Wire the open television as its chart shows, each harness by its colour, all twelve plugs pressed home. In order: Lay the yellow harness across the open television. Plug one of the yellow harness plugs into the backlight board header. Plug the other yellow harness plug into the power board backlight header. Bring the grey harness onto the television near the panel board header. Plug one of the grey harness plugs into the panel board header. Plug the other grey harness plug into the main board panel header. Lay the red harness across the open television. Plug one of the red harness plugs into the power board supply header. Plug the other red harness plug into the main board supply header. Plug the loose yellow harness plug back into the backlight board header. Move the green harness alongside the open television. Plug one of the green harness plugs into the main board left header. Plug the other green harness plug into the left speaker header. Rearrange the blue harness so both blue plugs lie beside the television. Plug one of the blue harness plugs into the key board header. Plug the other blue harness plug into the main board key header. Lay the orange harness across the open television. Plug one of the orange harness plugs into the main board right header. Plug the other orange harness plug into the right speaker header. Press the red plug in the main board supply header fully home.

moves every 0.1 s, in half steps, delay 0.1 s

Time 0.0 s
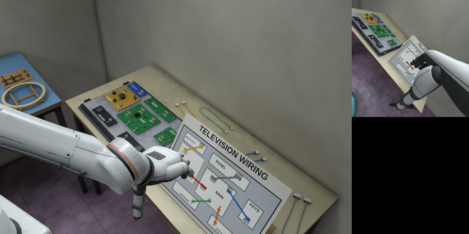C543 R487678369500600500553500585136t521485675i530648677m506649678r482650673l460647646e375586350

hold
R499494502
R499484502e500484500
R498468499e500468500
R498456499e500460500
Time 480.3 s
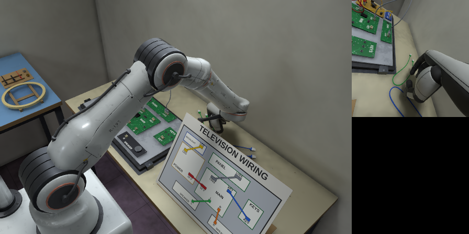C543 R542733488502600510495491599008t524545655i525588657m509561605r486557593l469556583e488600402

R475482589519542507500l501500501
R463496581516542510500
R461502572516540513500
R464508559514536514500
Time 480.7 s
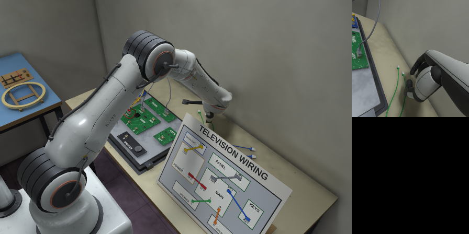C543 R536729507500598521528480594008t524546655i525588657m509561605r486557594l470556584e481600409

R467510551514534514500
R471510540514532514500
R476510531514534517500
R482512523513536518500
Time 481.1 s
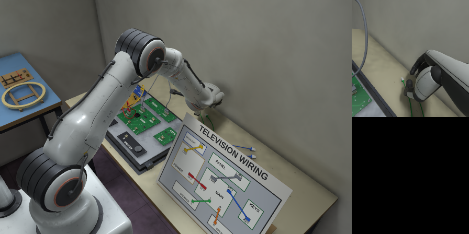C543 R529732519495595532553476581008t524546655i525588657m509561605r486557594l470556584e476602415

R486512514513538518500
R493510504511540519500
R500510497510542521500
R509510489509546524500
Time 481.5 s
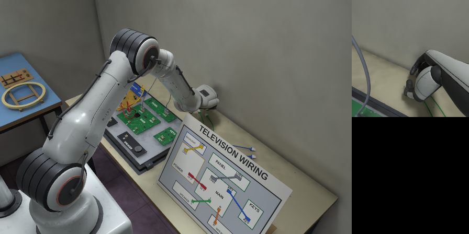C543 R526734522491591541575479562008t524546655i525588657m509561605r486557594l470556584e474603418

R516512484508546525500
R518516485505540525500
R515520487502532522500
R511520491502522514500
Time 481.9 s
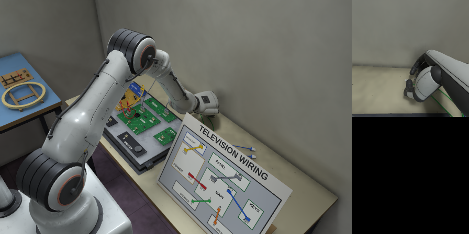C543 R529737521489586550594493533008t524546655i525588657m509561605r486557594l470556584e472605420

R506514495501510507500
R502506496
hold
hold
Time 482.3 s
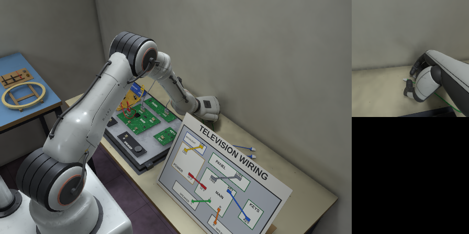C543 R530740520487585552597500524008t524546655i525588657m509561605r486557594l470556584e473607421

R499500498
R494504500
R493506501500498500500
R494504502
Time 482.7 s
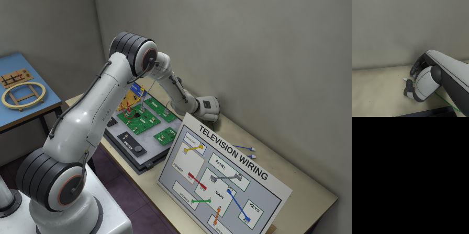C543 R529741520487585552597500524008t524546655i525588657m509561605r486557594l470556584e472608421

R498504504
R498504504
R498504504
R497504503
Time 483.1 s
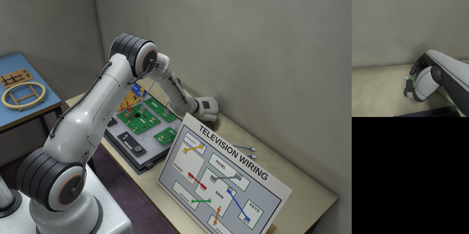C543 R529743522487585552597500524008t524546655i525588657m509561605r486557594l470556584e472609422

R497506503
R498504501
R500502500
R499502498
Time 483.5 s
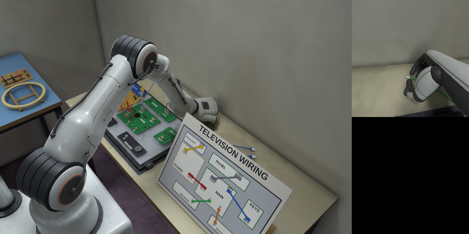C543 R529744522487585552597500524007t524546655i525588657m509561605r486557594l470556584e472610423

R500498497
Ri500499500
hold
R499498498
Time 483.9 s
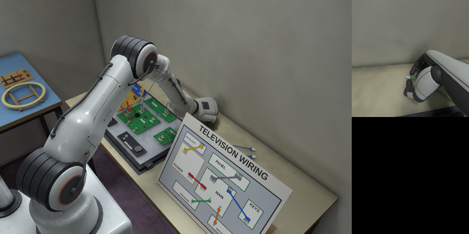C543 R529744522487585552597500524007t524546655i525588657m509561605r486557594l470556584e472610423

hold
Rt500499500
Rt500501500i500499500
Rt500504500i500495500
hold
Rt500504500i501495500
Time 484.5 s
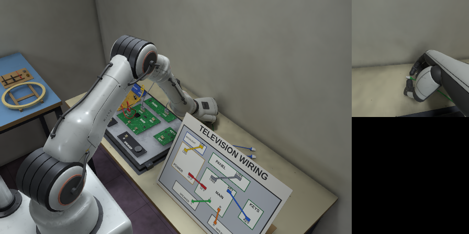C543 R529744523487585552597500524002t524549654i525584657m509561605r486557594l470556584e472610423

R500500497t500503500i501495500
Ri501495500
Rt499503500i500495500
Rt500499500i500499499
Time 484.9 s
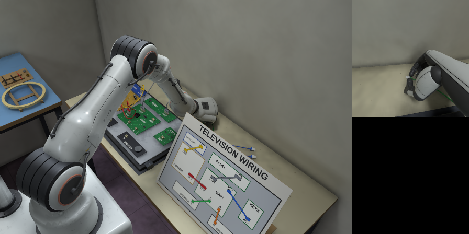C543 R529744522487585552597500524000t525551655i526579657m509561605r486557594l470556584e473610423

Rt500502499i500496498m500500499r500500499l500500499
Rt500506497i501493496m500500496r500500496l500500496
Rt500508497i501492496m500500495l501500496
Rm500500495r500500496l501501496
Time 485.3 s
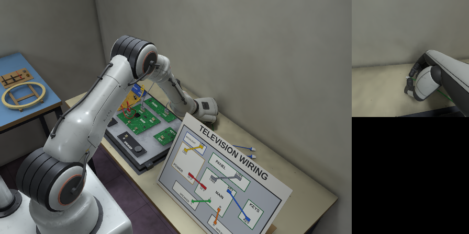C543 R529744522487585552597500524000t525552654i526578656m509562602r486557590l470556581e473611423

Ri501493497m500500495r500500496l501501496
Rm500500496r500500496
Rm500500496r500501496l500501497
Rm500500496r499501496l500501497
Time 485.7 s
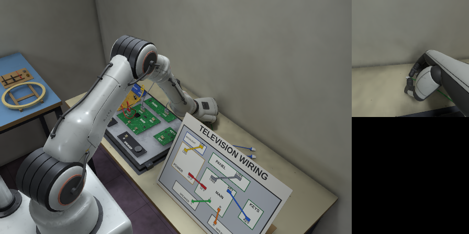C543 R529744522487585552597500524000t525552654i526578657m509562596r487557586l470557577e473610423

R499494498t500507497m500500496r499501496l500501497
R502488499m500500496r499501496l500501497
R497474497502500496500t500505498i501495497m500501497
R491462489504500492500t501503499i501497498m500502498r500502499l500501499
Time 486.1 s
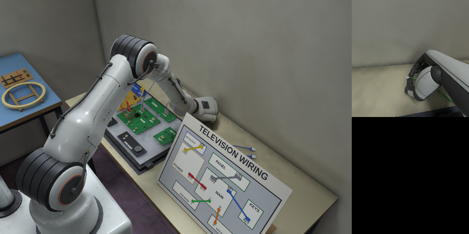C543 R529742522488585552597499524000t524552654i526578657m509562591r486558581l469558573e472609422

R475452477505496491500m500501501r500502501l500500501
R458446462505492491500i501496498m500500503l501499502
R446446451503488495500t500504498m500500502
R444450445500484503500l501500500
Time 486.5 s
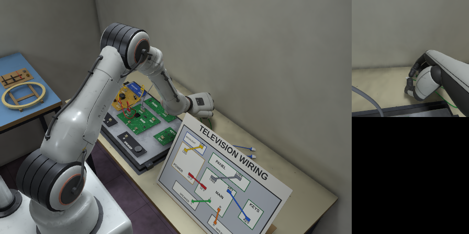C543 R520731515491584554595491529000t525552655i527578657m509563593r486560582l469558575e467596417

R447458446496482508500t500505498i500495498m500501498r500501498l500501499
R449468449495482512500l500501498
R438474458496484508500m500501498
R419478466500486506500m500500498r499501499
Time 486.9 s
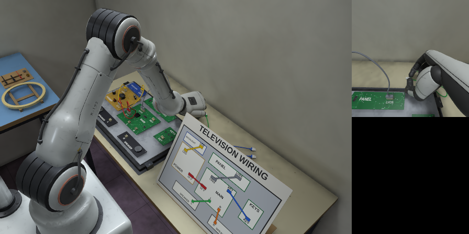C543 R508723504481584550591497541000t524552655i526578657m509564591r486560580l469559573e463585408

R400486477500486503500i501495497r499501499
R392492483501488502500
R398506494500492503500
R410524505497494503500
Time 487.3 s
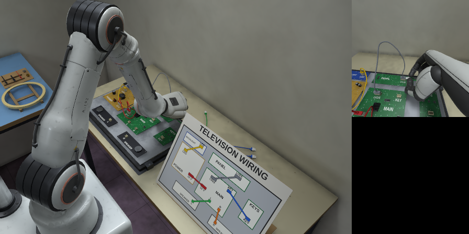C543 R485722501477584549588497547000t524552655i526578657m509564589r485561580l469559573e454580407

R438538513497496503500
R465542511497498503500
R485534507
R496522501
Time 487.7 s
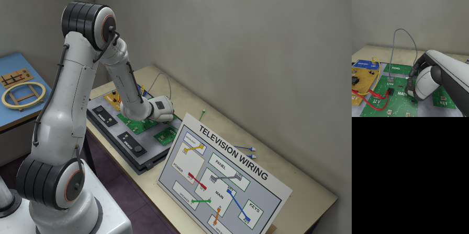C543 R476731504475585547587499548000t524552655i526578657m509564589r485561580l469559573e451585414

R500512497t501504498i501496498
Rt501503499i501498499m500500502r500500501l501500501
R500498497m500499504r500499503l501499503
Ri500498499m500499505r500498504
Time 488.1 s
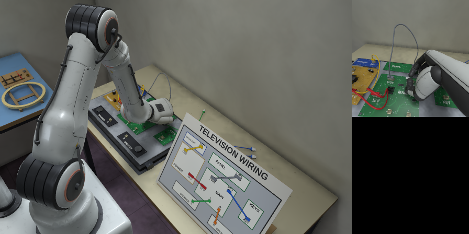C543 R476732504475585547587499549000t524552655i527578657m509563591r486560581l469559574e451586415

Rt500502499m500499504l501499503
R496498495m500500503r500499502l501499502
R494500492
hold
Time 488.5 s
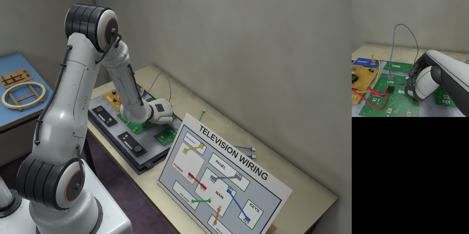C543 R475733503475585547587499549000t524552655i526578657m509563595r486559585l470557577e451586415

R499500496
R500502497
R500502497
R500504497498498501500
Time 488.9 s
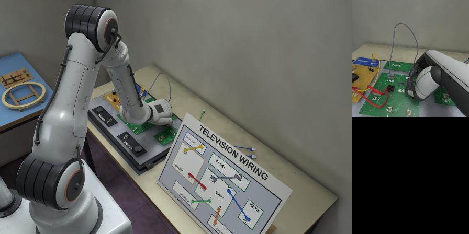C543 R475733503475585547587499549000t524552655i526578657m509563596r486559585l470557577e451586416

R499508498498496501500
R499510498500494500500
R499512496500492500500
R500512497501494502500
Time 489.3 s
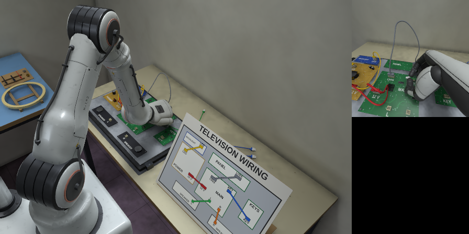C543 R475735503472585544585500553000t524551655i526579657m509563596r486559585l470557577e453588416

R502510499503496500500
R500508497500496500500
hold
hold
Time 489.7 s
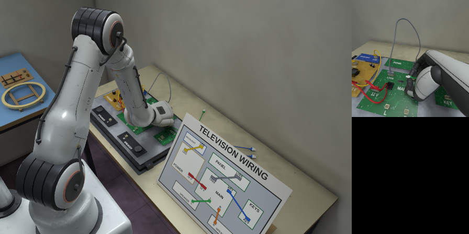C543 R475736503471585544584500555000t525551654i526578657m509563596r486559585l470557577e454588417

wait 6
R499504496t500504499i501496498m500500501r500500501l501500501
Rt500506498i501494497m500500499r500500499l501500500
Rt500507497i501493496m500500497r500501497l500501498
Rm500500496r500501496l500501497
Rt500507498i501493497m500500496r500501496l500501497
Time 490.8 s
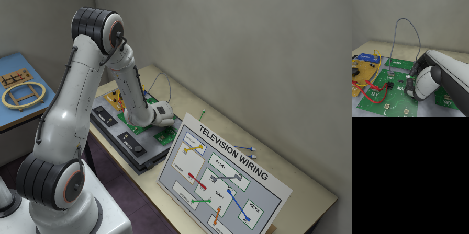C543 R475736503471585544584500555000t525551654i526578656m510563593r486560583l469558575e454588417

R500502497m500501497r500501497l500501498
Rt500508498i501492497l500501498
R499494498t500510496i502491495m500501498
R497484500i502490495r499501499
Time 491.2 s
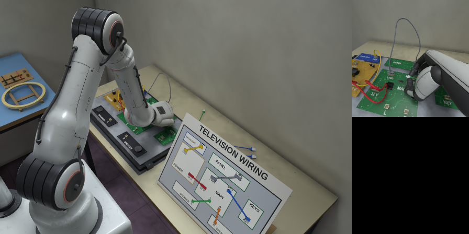C543 R475736503471585544584500555000t525552654i526578657m510564590r486560580l469559573e454588416

R496470498500496494500t501509496i502491495
R493462495500490487500t501506498i501494497
R488464489498478476500t501504499i501495498
R483476486496468464500
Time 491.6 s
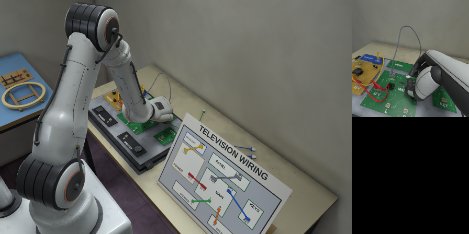C543 R474729502476588541578492562000t524552654i526578657m510564589r485561580l469559572e451583412

R480484483495464454500t501505498
R480488483493462451500t501506497i501493496
R479490481493460451500t501507497i501492496
R482492481493460451500t501508497
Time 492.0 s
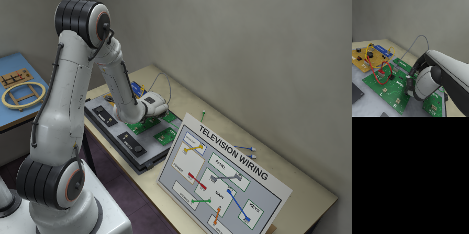C543 R470727498500594533550472582000t525552654i526578657m510564589r485561580l469559572e447580411

R480494480492460450500t501509496i502491495
R480494480490460448500t501510496i502490495
R480494480492460447500
R481496477492462450500
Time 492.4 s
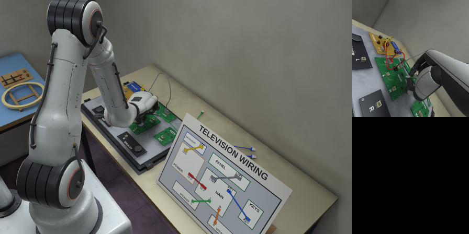C543 R468726494528591531510465593000t524552654i526578657m510564589r485561580l469559572e443579411

R478494474492462450500
R478492474492464450500
R476498484492464450500
R473504499492464450500
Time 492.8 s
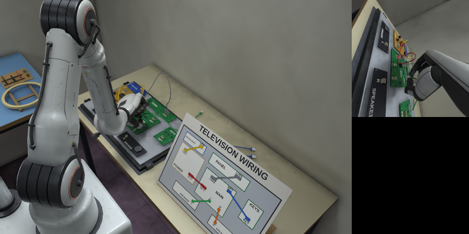C543 R464724490553576537471475593000t524552654i526578657m510564589r485561580l469559572e440580412

R466508515491464452500
R459510526492466457500
R461512528493470464500
R465512524498478473500
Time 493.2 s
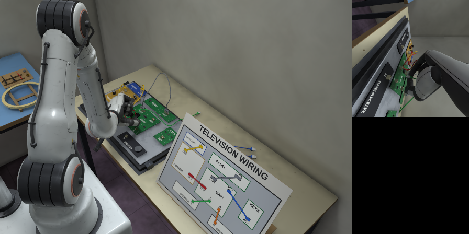C543 R456726496566558548443496582000t524552654i526578657m510564589r485561580l469559572e434584417

R474512519500486484500
R484512516t501509496i502491495
R495508509t501508497
Rt501505498i501494497r500501499
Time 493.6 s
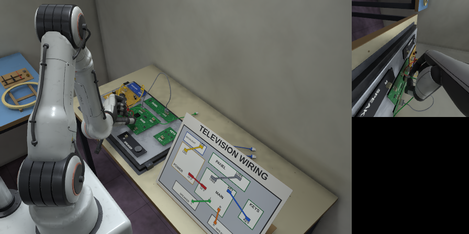C543 R452728500567553552438500579000t524552654i527578657m510564589r485561580l469559572e432588420

Ri500495497
hold
R500498497
hold
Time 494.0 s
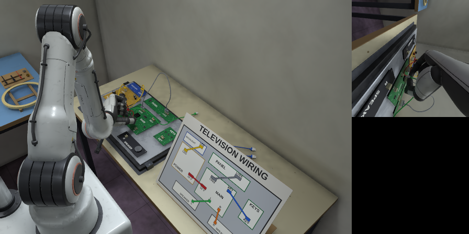C543 R452728500566554552438500579000t525552654i526578657m510564589r485562579l469559572e432588421

R500500497506500500500
R500502494513498503500
R499504493514498504500t500506498i501493497
R499502493515500503500t501507497i502492496
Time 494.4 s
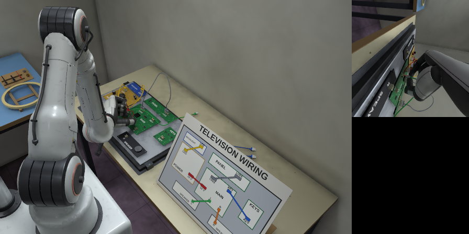C543 R452728500565551556438493578000t525552655i526578657m510564589r485562579l469559572e433591423

R499504496t501509497i502491496
R500506497t501510496i502490495
Rt501509496i501491495
Rt501506498i501494497
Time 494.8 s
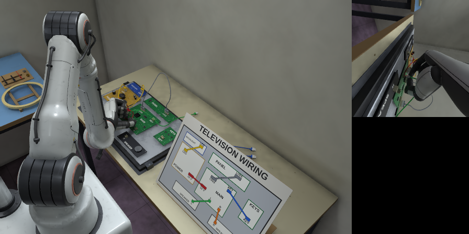C543 R452730499565549558438490578000t524552654i526578657m510564589r485562579l469559572e433594426

Rt501505498
hold
hold
R499500496507500499500
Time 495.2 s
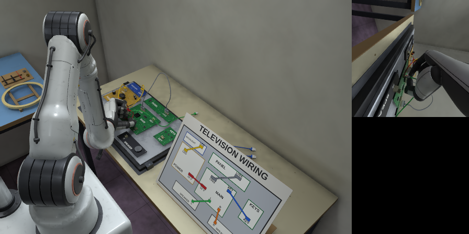C543 R452730499565549558438490578000t525552655i527578657m510564589r485562579l469559572e433594426

R499502496511502501500
R499504496508502501500t501506497
R500502497t501508497i501492496
R500504497t501506497i501493496
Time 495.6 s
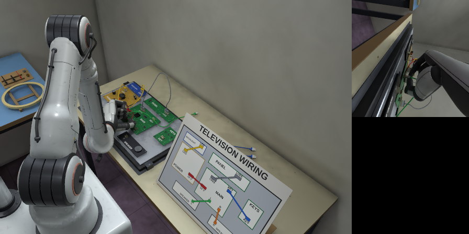C543 R452730499565546560439485578000t524552654i526578657m510564589r485562579l469559572e433598428

R502504499t501506498i501494497
Rt501507497i501493496
R500502497t501508497i501492496
Rt501509496i501491495
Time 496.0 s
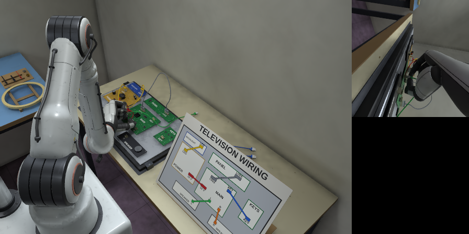C543 R452731499565546560439485578000t524552654i526578657m510564589r485562579l469559572e433598429

Rt502510496i502490495
Rt502513494i502488493
R502502496504500502500i503487493
R502504496505500503500
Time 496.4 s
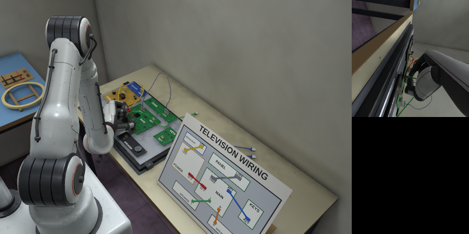C543 R452731499565546561439484577000t523553654i526578657m510564589r485562579l469559572e433599429

R503506495507500505500
R503508495507500505500
R503510495504500505500
R503510495504500505500
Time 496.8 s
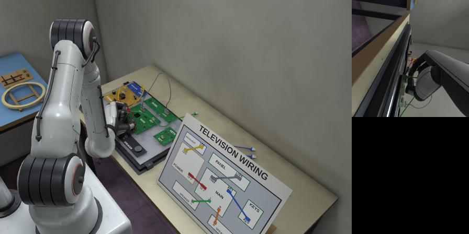C543 R452731499563545563439479577000t522554653i528578657m510564589r485562579l469559572e434601430

hold
hold
hold
R505506496505500503500t505512495i501485492
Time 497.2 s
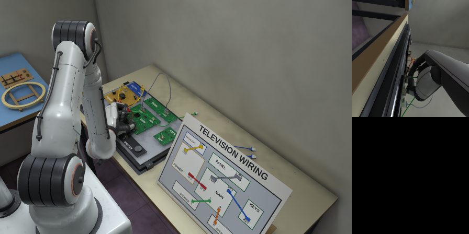C543 R452732499562545564439477576000t521554653i528578657m510564589r485562579l469559572e435602431

R505508493511500507500
R505510493508500506500
R503512495507500505500
hold
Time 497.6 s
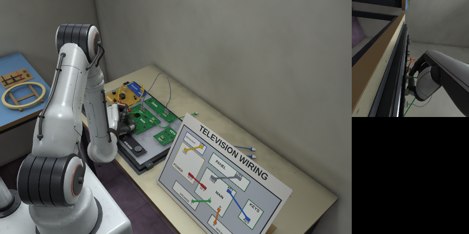C543 R452732499560544566440470574000t519554653i526578658m510564589r485562579l469559572e436606433

hold
hold
R503504497t507511496i503486492m500500501r500499501l500500501
R499498498500500500500t506505499i501494496m499498507r500499502l502497503
Rt505498501i500502498m499498513r500498507l501499506
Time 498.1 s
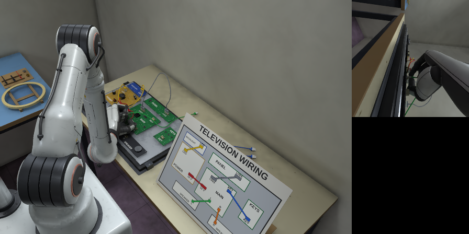C543 R451732499560545566440470575000t520554653i526578658m510564590r486561580l468559573e435605433

Rt504496501i499505499m500498512r500497508l501498507
Rt505496501i500505499m500500506r500498506
Rt506495502i500503500m500500503r500500503
Ri500501500m500500503r500500503l501500502
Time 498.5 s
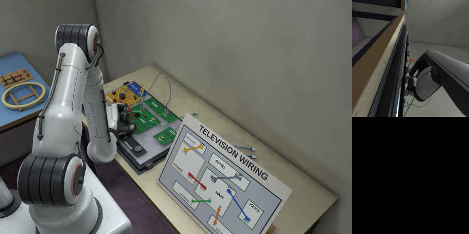C543 R451732499560544566440471575000t521552653i526584656m509561602r486558588l469556580e435605432

Rt506496502i500499500m500500503r500500503l501500502
Rt506496502m500501502r500500503l501500502
Rt507496502r500500503l500500502
R503504497r500499502l500500502
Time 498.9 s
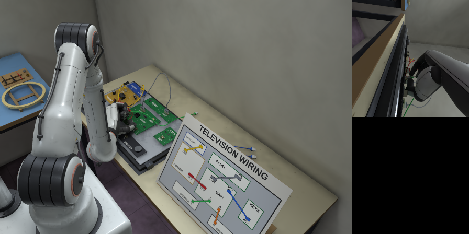C543 R451731499561544566440471575001t522551654i526584657m509562605r486558592l470556583e435604432

R503500497493500495500t507496501
R503494497484500490500r500499501
R503490497481500490500
R502486499480498488500t501499500
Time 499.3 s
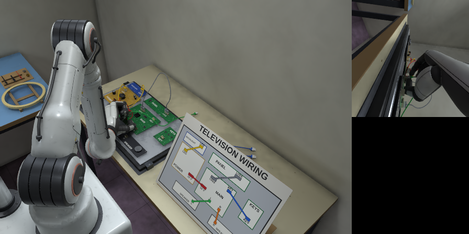C543 R452731499563546562439481577004t529547655i526584656m509562605r486557594l469556584e434598428

R500484500478498487500t496502499
R500484500480498488500t495503499
R500490497488500495500
R500494497494500500500
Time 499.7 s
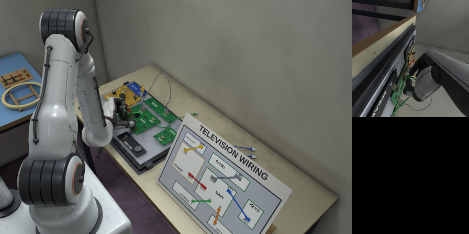C543 R452728499567549556437497578003t526549655i526584656m509562605r486557594l469556584e432591423

hold
hold
hold
R499498498t500504500i500495500
